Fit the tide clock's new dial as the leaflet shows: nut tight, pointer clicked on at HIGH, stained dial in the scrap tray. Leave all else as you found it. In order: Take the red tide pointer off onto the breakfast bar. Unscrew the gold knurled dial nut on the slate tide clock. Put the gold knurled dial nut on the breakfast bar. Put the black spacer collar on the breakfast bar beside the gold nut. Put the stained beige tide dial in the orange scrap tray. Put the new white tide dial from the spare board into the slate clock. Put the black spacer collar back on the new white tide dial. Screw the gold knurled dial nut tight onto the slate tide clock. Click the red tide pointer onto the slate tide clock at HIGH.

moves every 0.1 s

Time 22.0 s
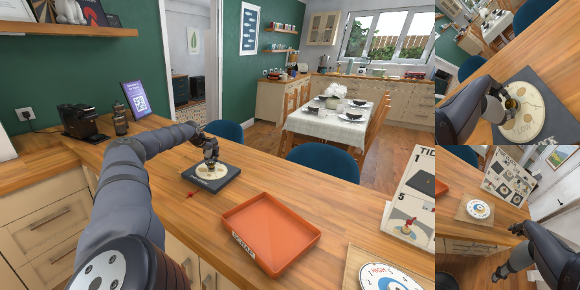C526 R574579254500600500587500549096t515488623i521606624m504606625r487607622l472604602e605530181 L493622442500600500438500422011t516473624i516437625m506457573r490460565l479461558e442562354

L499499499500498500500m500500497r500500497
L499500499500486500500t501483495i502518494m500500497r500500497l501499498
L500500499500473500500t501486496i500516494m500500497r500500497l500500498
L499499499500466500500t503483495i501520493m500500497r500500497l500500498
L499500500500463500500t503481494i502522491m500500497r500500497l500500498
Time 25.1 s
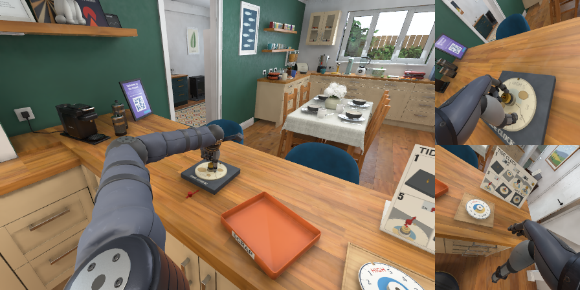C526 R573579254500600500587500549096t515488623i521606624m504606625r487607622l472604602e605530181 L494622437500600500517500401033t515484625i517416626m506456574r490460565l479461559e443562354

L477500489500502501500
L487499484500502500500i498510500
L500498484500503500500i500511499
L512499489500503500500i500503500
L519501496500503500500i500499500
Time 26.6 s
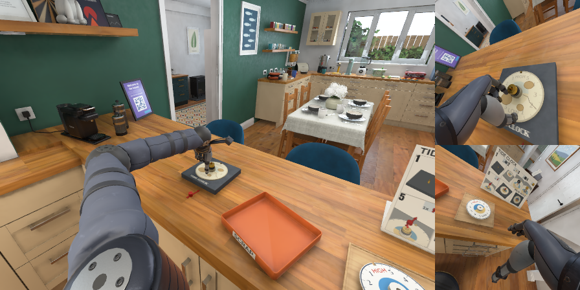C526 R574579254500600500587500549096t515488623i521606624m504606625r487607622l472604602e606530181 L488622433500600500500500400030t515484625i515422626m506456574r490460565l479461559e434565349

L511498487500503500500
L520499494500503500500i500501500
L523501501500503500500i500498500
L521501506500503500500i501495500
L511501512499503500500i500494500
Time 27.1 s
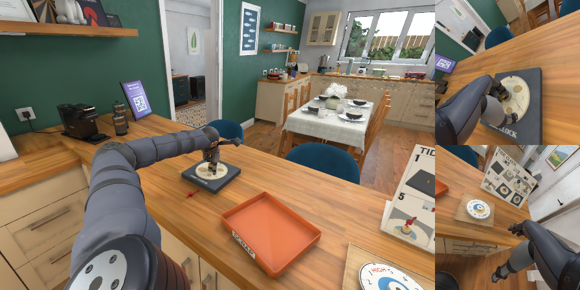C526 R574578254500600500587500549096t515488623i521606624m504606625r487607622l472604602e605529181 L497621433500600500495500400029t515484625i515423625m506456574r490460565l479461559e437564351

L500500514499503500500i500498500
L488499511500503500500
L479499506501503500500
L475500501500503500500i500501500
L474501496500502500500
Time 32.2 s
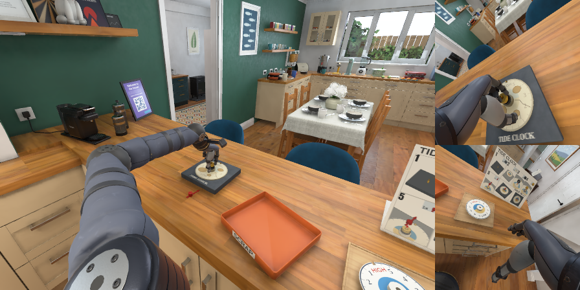C526 R574579254500600500587500549096t515488623i521606624m504606625r487607622l472604602e605530181 L493621436500600500456500410029t515484625i516423626m506456574r490460565l479461560e434565350

L477499510500501500500
R498499500 L474501504500501500500
L479501495500501500500i498507499
L489500487500501500500i499509499e487510491
L504498483500502500500i500506500e490510493
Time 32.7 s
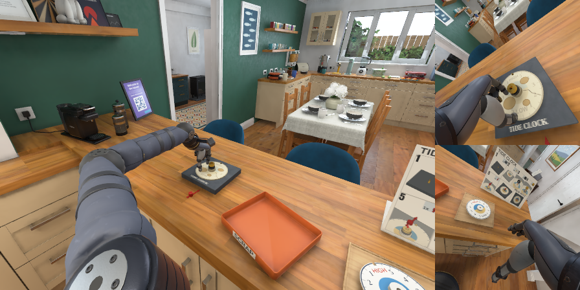C526 R574578254500600500587500549096t515488623i521606624m504606625r487607622l472604602e606530181 L484621436500600500454500411030t515484625i514423625m506456574r490460565l479461560e431568347

L515499485i500501500
R502501500 L521501490500502501500i501499501
L523500497i501496501
L517500506500502500500
L507500512500502500500i500497500
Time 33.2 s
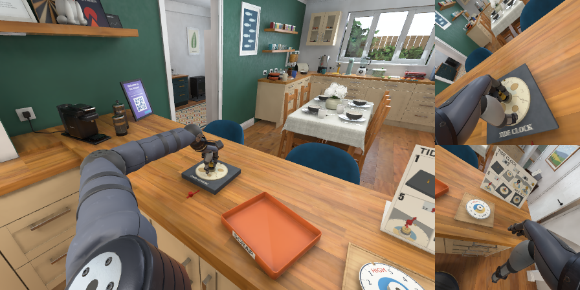C526 R574579254500600500587500549096t515488623i521606624m504606625r487607622l472604602e605530181 L493621433500600500451500413029t515484625i515423626m506456574r490460565l479461560e432567348

L495499515500502500500i500500499
L485499514
L478500511500501500500
L476501505500501500500
L479501496500501500500i498507500
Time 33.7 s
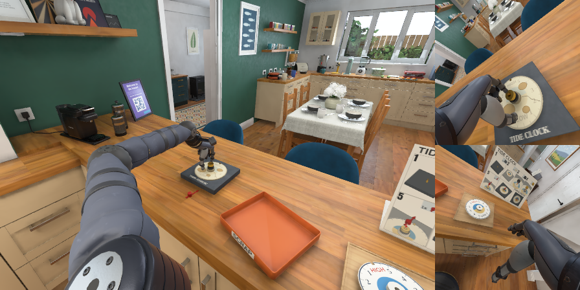C526 R574579254500600500587500549096t515488623i521606624m504606625r487607622l472604602e605530181 L486621439500600500448500415033t515484625i515416625m506456574r490460565l479461560e433566349

L488500487500502500500i499509500
L502498483i500507500
L513498484500502500500i501501500
L520500489i501498500
L523500495500502500500
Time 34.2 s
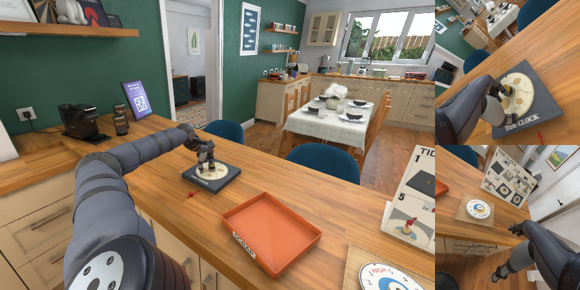C526 R574579254500600500587500549096t515488623i521606624m504606625r487607622l472604602e606530181 L488620432500600500445500416028t515484625i515426625m506456574r490460565l479461560e430568347

L517500505500502500500i500495501
L508500512500502500500
L496500515500502500500i500499500
L486500515i500501500
L479500512500501500500
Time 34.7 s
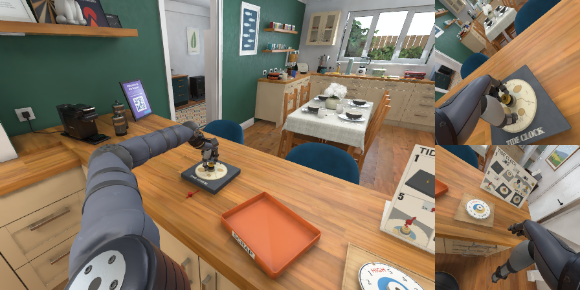C526 R574579254500600500587500549096t515488623i521606624m504606625r487607622l472604602e605530181 L491620438500600500442500419031t515484625i516419626m506456574r490460565l479461560e435565350

L476501507500501500500
L479501497500501500500i499508499
L487500488500502500500i500509499
L501499483500502500500i500507499e488510492
R501500499 L512499483500502500500i500503500
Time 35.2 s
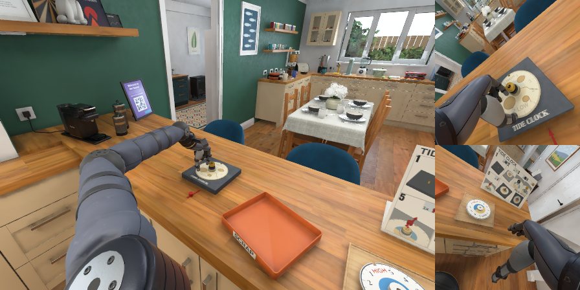C526 R574579254500600500587500549096t515488623i521606624m504606625r487607622l472604602e606530181 L484621435500600500440500420028t515484625i514425625m506456574r490460565l479461560e431568347

L519500487i500499501
L521501494500502500500i501496501
R501500500 L517500504500502500500i501496500
L509500511499502500500
L497500515499502500500i500499500
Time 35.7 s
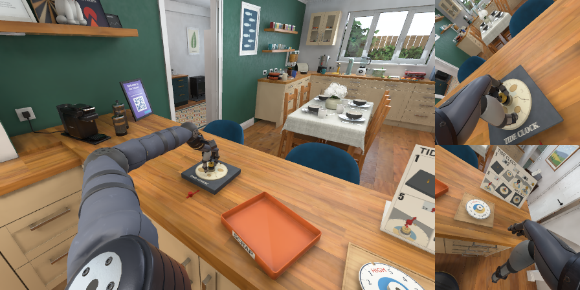C526 R574579254500600500587500549096t515488623i521606624m504606625r487607622l472604602e605530181 L492621434500600500437500422029t515484625i515423625m506456574r490460565l479461560e434566349

R499500500 L492499517
L499499519
L505500518501500500500i498501500
L506500510
hold
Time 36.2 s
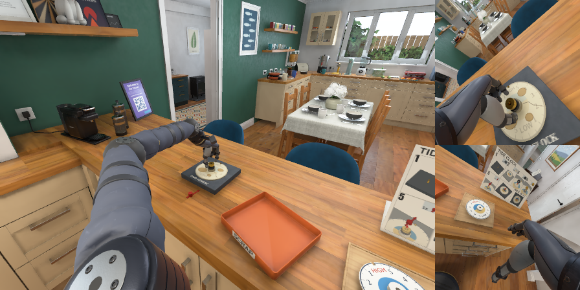C526 R574579254500600500587500549096t515488623i521606624m504606625r487607622l472604602e605530181 L493621442500600500435500424030t515484625i515422626m506456574r490460565l479461560e443562354

hold
hold
hold
hold
hold
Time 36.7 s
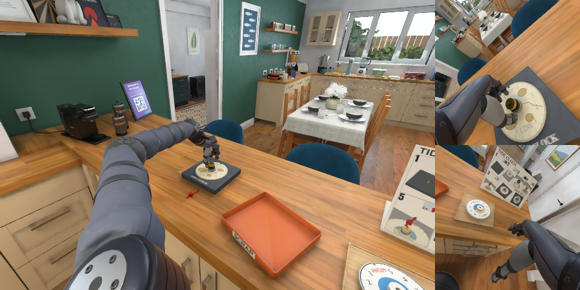C526 R574579254500600500587500549096t515488623i521606624m504606625r487607622l472604602e605530181 L493620443500600500436500423030t515484625i515422626m506456574r490460565l479461560e443562354

hold
hold
L500499499500501500500t500495500i500506500
L500500499500502500500
Lt500494500i500506500
Lt500495500i500507500
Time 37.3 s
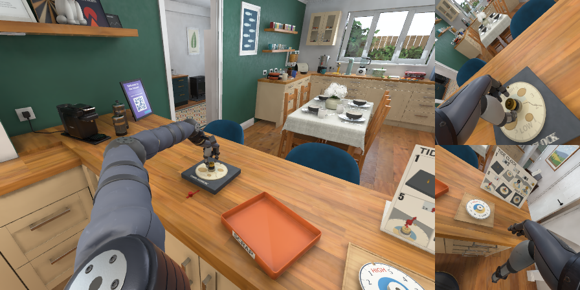C526 R574579254500600500587500549096t515488623i521606624m504606625r487607622l472604602e605530181 L493620442500600500434500425022t515479625i515428626m506456574r490460565l479461560e443562354

Lt500495500i500507500
Lt500495500i500507500
Lt500495500i501507500
Lt500494500
L500500500t500498499i501504499
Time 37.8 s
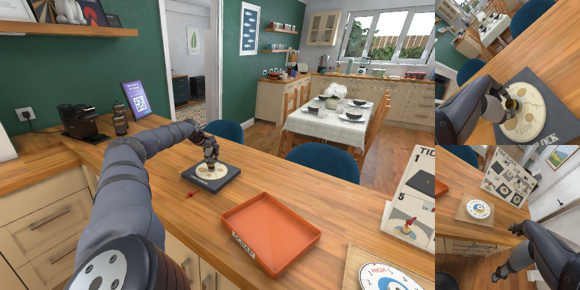C526 R574579254500600500587500549096t515488623i521606624m504606625r487607622l472604602e605530181 L493620442500600500434500425012t515473625i515436627m506456574r490460565l479461560e443562354

Lt500493498i501509497m500500499l500500499
Lt501487496i502514495m500500497r500500497l500500497
Lt501484496i502517495l501500497
L500499499500498500500m500500497r500500497
L500499499500485501500i503515495m500500497r500500497l501499498
L500500499499472501500m500500497l501500498
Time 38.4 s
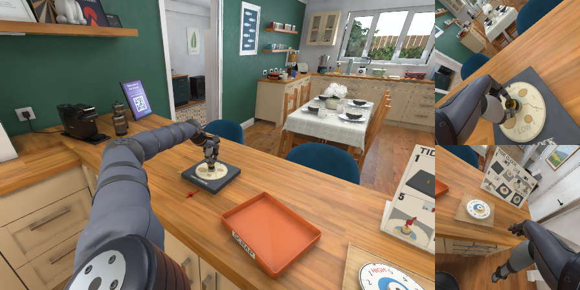C526 R574579254500600500587500549096t515488623i521606624m504606625r487607622l472604602e605530181 L493620442500600500447500415010t514472624i516437626m507456569r490460561l479460555e442562353

L499499499500466500500m500500497r500500497l500500498
L499498500501463500500t504486496m500500497r500499497l500500498
L500497500501461500500
L500497499500459500500t504486496i501516495m500500497r500499498l500499498
L501497499500463500500
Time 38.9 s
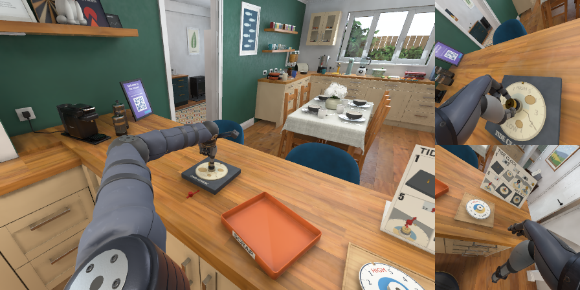C526 R574579254500600500587500549096t515488623i521606624m504606625r487607622l472604602e606530181 L493620442500600500516500401011t515472625i515437626m507456565r490460558l479460552e444561355

L501498500500479501500
L500498500500493501500i502515495m500499498r499499499l500499499
L499499500500499500500
hold
Lr500498499
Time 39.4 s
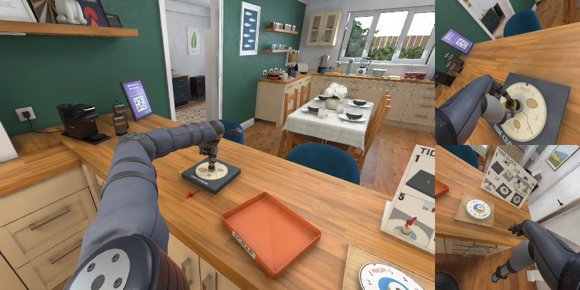C526 R574579254500600500587500549096t515488623i521606624m504606625r487607622l472604602e606530181 L493619443500600500527500404011t516472625i515437626m507455563r490459556l478459551e448560356

hold
hold
hold
L500491499
L501483498
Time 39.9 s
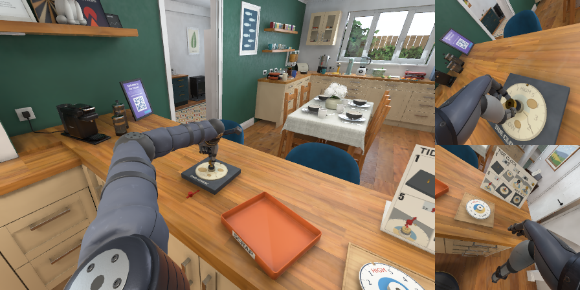C526 R574579254500600500587500549096t515488623i521606624m504606625r487607622l472604602e605530181 L493617442500600500527500404011t516472625i515437626m507455563r490457556l478459551e448560356

L508482495500502500500
L517487490500504500500
L528498483500506500500
L536509478500508500500
L539515476500509500500
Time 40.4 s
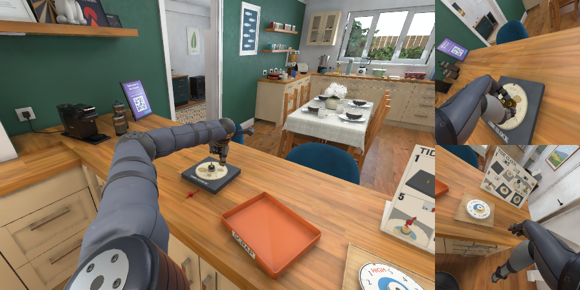C526 R574579254500600500587500549096t515488623i521606624m504606625r487607622l472604602e605530181 L506615434500600501517501401011t516472625i515437626m507455563r490457556l478459551e449559356

L540515476499509500500e512496503
L540515476499509500500e515494504
L539515477500509500500e516495504
L530522482500507500500e513500503
L519527488500505500500e511506503
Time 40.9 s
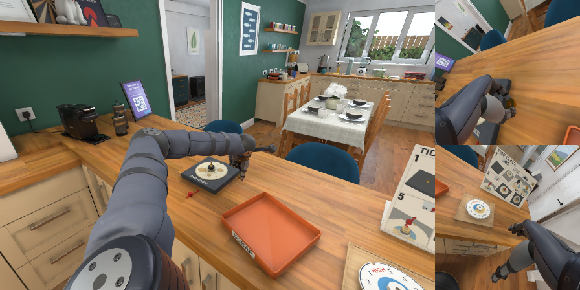C526 R574579254500600500587500549096t515488623i521606624m504606625r487607622l472604602e605530181 L525626423500600500502500400011t516472625i515437626m507455563r490457556l478459551e456558358

L509525494
L502519498
L500514500
L500511500
L500506500t500485495
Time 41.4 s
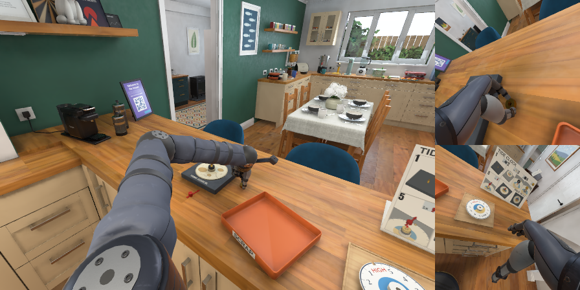C526 R574578254500600500587500549096t515488623i521606624m504606625r487607622l472604602e605530181 L527635422500600500500500400011t516472625i515437626m507455563r490457556l478459551e460560359

hold
hold
hold
Lt501492498i501508498
L500498499t501500500i500501500
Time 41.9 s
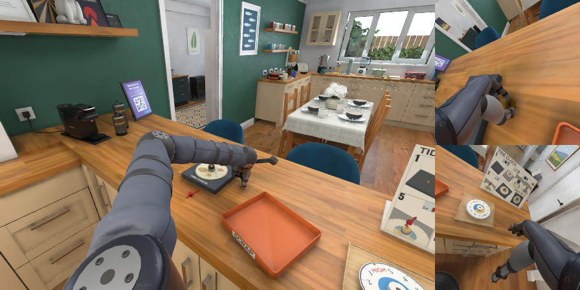C526 R574578254500600500587500549096t515488623i521606624m504606625r487607622l472604602e605530181 L527635422500600500500500400012t514473624i515437626m507455563r490457556l478459551e460560359

Lt501501500i500498500
L500499500t500502500i500497500
Lt500503500i500497500
Lt500507500i500492500m500500502r500501502l500501502
Lt500511500i500487499m500503504r500503503l501503503
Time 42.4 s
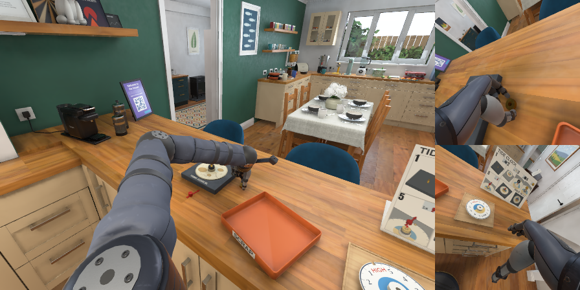C526 R574578254500600500587500549096t515488623i521606624m504606625r487607622l472604602e605530181 L527635422500600500500500400022t515479624i515429626m507455564r490458557l478459552e460560359

Lt500508500m500502507r500502506l501502505
Li500495500m500501507r500501504
Lt500499500i500500501m500500506l500501503
L499493500t500504500i500496500m500499504r500500502l500500502
L499483500r500500502
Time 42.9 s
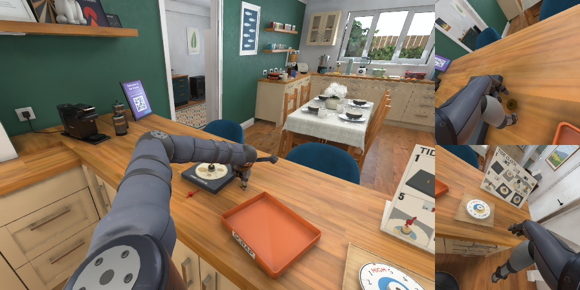C526 R574578254500600500587500549096t515488623i521606624m504606625r487607622l472604602e605530181 L527633422500600500500500400033t515486624i515420626m507457573r490460563l478462558e459560359

L492474504r500500502l501500502
L481469511r500500502
L472470517m500500501r500500502l500500501
L466474520l500499501
L463479522r500500501
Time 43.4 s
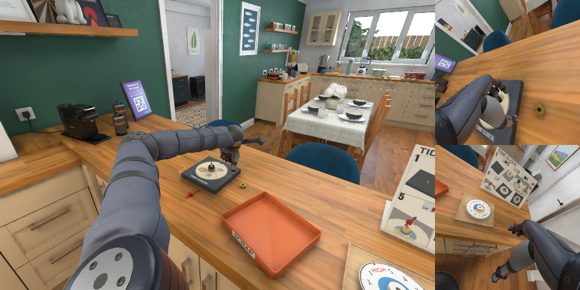C526 R574578254500600500587500549096t515488623i521606624m504606625r487607622l472604602e605530181 L514617430500600500500500400037t515489624i515418625m507456574r490460566l479461560e450560357

L462483523
L462489523
L463494522
L469497518500500500500
L478499513
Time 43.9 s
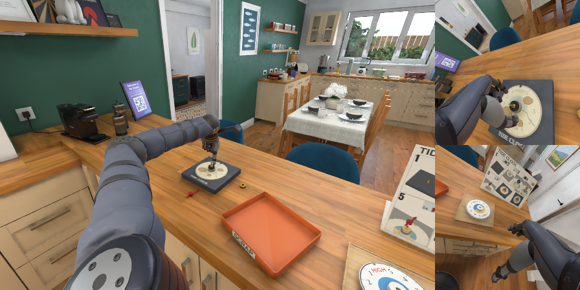C526 R574578254500600500587500549096t515488623i521606624m504606625r487607622l472604602e606530181 L495613441500600500500500400037t515489624i515418625m507456574r490460566l479461560e443562354

L488500507
L496500502
hold
hold
hold
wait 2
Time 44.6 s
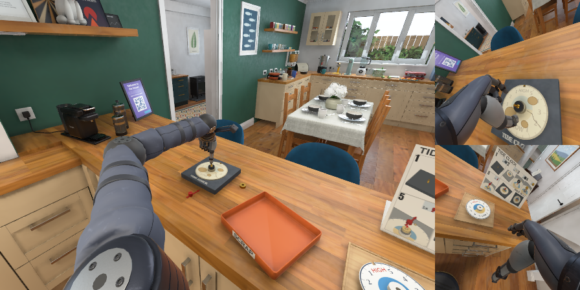C526 R574578254500600500587500549096t515488623i521606624m504606625r487607622l472604602e605530181 L493613442500600500500500400037t515489624i515418625m507456574r490460566l479461560e443562354

L500507500t500495500i500505500
L499514500
L499517500t500495500i500505500
L499517500t500496500i500505500
L499516500t500497500i500505500
